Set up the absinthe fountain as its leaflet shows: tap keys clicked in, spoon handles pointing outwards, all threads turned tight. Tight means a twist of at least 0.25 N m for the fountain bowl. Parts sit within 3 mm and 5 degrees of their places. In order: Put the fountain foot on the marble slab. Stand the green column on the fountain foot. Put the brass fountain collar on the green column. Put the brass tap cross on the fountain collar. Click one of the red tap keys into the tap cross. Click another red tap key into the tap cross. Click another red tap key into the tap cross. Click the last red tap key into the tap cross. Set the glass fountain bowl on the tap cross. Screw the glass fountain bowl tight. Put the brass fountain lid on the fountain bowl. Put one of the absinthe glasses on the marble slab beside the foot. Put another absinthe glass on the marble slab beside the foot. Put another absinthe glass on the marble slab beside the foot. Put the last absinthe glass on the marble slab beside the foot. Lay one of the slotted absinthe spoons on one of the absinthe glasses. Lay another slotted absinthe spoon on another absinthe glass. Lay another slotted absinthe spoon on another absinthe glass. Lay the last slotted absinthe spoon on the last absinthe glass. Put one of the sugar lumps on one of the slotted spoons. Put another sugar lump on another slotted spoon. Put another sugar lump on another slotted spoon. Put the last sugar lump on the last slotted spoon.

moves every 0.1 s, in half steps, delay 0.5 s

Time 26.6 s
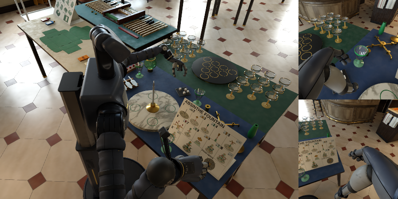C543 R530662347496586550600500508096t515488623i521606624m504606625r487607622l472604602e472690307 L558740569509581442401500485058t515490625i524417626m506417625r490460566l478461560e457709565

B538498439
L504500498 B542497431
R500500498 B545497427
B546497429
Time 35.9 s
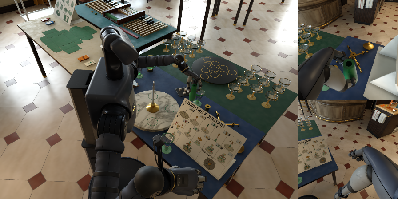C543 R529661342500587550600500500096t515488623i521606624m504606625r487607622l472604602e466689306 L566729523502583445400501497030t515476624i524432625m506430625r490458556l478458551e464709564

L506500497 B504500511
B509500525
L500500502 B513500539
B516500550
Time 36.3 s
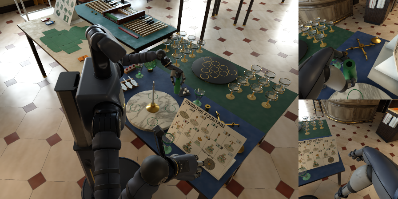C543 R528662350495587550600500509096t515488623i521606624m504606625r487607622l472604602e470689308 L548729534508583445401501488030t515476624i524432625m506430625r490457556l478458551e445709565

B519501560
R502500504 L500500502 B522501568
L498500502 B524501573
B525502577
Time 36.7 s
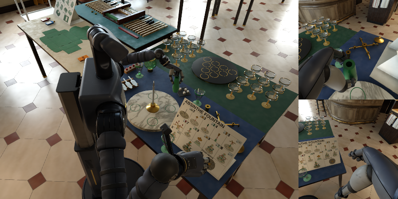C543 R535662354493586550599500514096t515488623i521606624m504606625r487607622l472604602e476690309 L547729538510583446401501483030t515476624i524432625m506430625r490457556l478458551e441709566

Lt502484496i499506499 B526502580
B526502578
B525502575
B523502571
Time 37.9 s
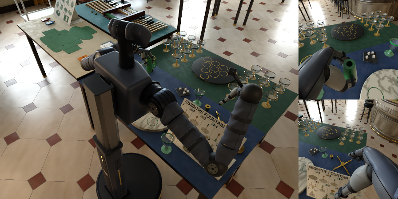C543 R592662433466587537575501567096t515488623i521606624m504606625r487607622l472604602e568689362 L499729593539583460427501431030t515476624i523432625m506430625r490457556l478458551e397709556

hold
L500498502
hold
hold
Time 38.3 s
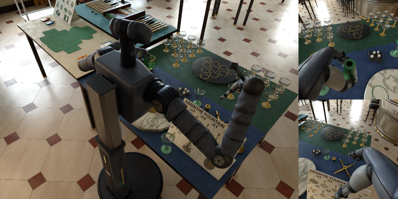C543 R594662440465587535572501570096t515488623i521606624m504606625r487607622l472604602e575689371 L495729596540583462430501428030t515476624i523432625m506430625r490457556l478458551e393709554

hold
L505482475500516500500
L513466448500534500500
L522450423502548500500
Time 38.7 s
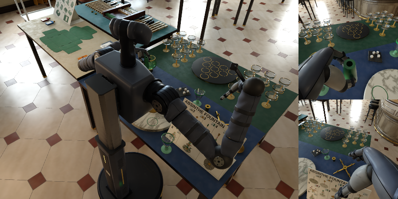C543 R594662440465587536572500570096t515488623i521606624m504606625r487607622l472604602e575689370 L495729595540583462430501428030t515476624i523432625m506430625r490457556l478458551e393709554

L526440403502558500500
L527436393502560500500
L526436391500556500500
L526438391500552500500
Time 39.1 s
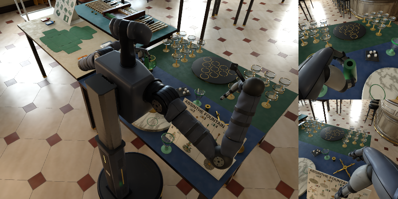C543 R594662440465587536572500570096t515488623i521606624m504606625r487607622l472604602e575689370 L496727592537583459425501434030t515476624i523432625m506430625r490457556l478458551e393708555

L526440389500548500500
L528440386500546500500
L528440388500544498500
L527446393500542498500
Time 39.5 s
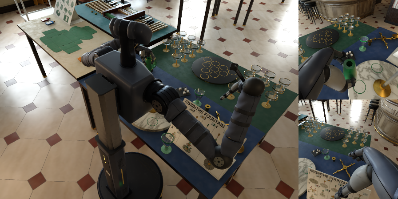C543 R594662440465587536572500570096t515488623i521606624m504606625r487607622l472604602e575689370 L501713568515584448403502474030t515476624i523432625m506430625r490457556l478458551e400703565

L524458403500536498500
L517486436500524500500
L507512469500512500500e527518493
L501516492
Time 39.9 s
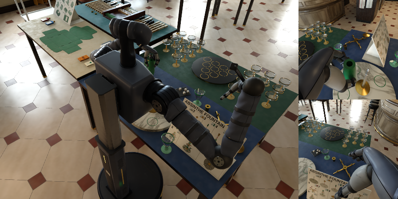C543 R594662440465587536572500570096t515488623i521606624m504606625r487607622l472604602e575689370 L505702546499585447400502505030t515476624i523432625m506430625r490457556l478458551e411703571

hold
hold
hold
L502508502496498502500
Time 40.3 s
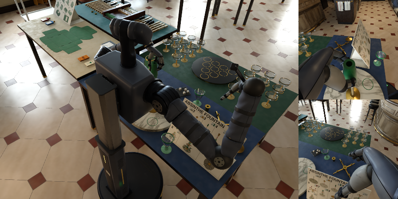C543 R595662439465587536572500570096t515488623i521606624m504606625r487607622l472604602e575689370 L509697529487585449404502528030t515476624i523431625m506430625r490457556l478458551e431706575

L502520502494498505500
L500526502
L500528502498500502500
L500534500
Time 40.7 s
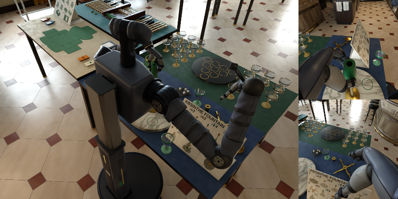C543 R594662440465587536572500570096t515488623i521606624m504606625r487607622l472604602e575689370 L509698529487585449404502528030t515476624i523431625m506430625r490457556l478458551e431707574

L500540500
L500546500
L500550500
L498562500i499507498m500508498
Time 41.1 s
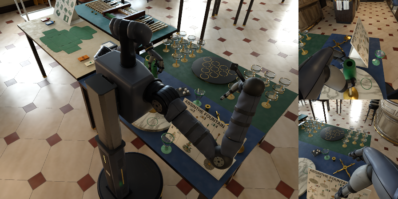C543 R594662440465587536572500570096t515488623i521606624m504606625r487607622l472604602e575689370 L509703529485583446404501527030t515476624i523431625m506430625r490457556l478458551e429708573

L500576500
L500590500
L500596500
L500600500
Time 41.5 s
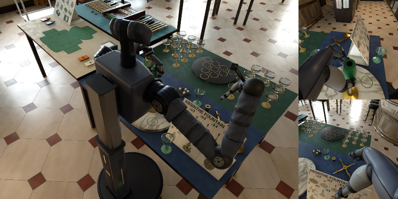C543 R594662440465587536572500570096t515488623i521606624m504606625r487607622l472604602e575689370 L509712529485583446404500527030t515476624i523431625m506430625r490457556l478458551e426711570

L502598500
L500584500
L500566500
L500544500
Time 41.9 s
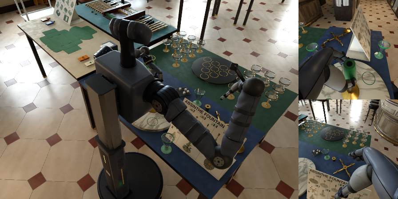C543 R594662440465587536572500570096t515488623i521606624m504606625r487607622l472604602e575689370 L509730529485583446404500527030t515476624i523432625m506430625r490457556l478458551e420716565

L500526500t501487497i499505499m500506498
L500512500t500496500i500502500m500502500
L500504500t500501500i500499500m500499500
L500502500t500502500i500498500m500498500
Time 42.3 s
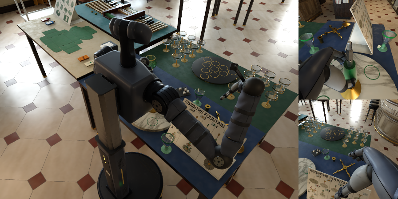C543 R594662440465587536572500570096t515488623i521606624m504606625r487607622l472604602e575689370 L509751529485583446404500527030t515476624i523432625m506431625r490457556l478458551e416721557

Lt500503500i500496500m500496500
Lt500504500i500496500m500496500
L500498502t500508500i500491500m500492500r500501502l500501503
L503490510r500502506
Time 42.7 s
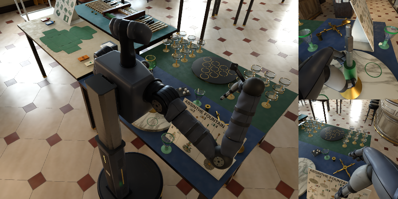C543 R594662439465587536572500570096t515488623i521606624m504606625r487607622l472604602e575689370 L509755529485583446404500527033t515478624i524431625m506430625r490457556l478458551e416722556

L507478523t500504500m500495500r500501504l501502506
L510462539i500498500l501501503
L514450551r500500502
L513452549l500500502
L510462537r500500502
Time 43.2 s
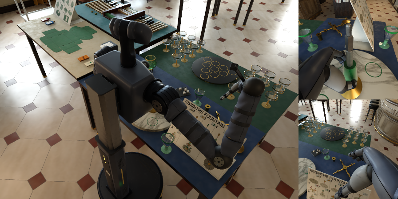C543 R594662440465587536572500570096t515488623i521606624m504606625r487607622l472604602e575690370 L509755529485583446404500527042t515483624i524426625m506425625r490458557l478459551e416722556

L506478519r500500502
L501492506r500500502l500500502
Lr500500502
Ll501500501
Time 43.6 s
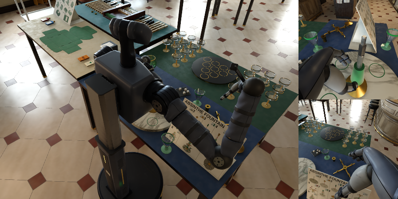C543 R594662440465587536572500570096t515488623i521606624m504606625r487607622l472604602e575689370 L512746538485583446404500527052t515487624i524420625m506420625r490459562l479460556e420719562

L500500502500502500500r500501501l501500501
L497498512498516500500r500501501
L494496523498532500500
L491492533496550502500
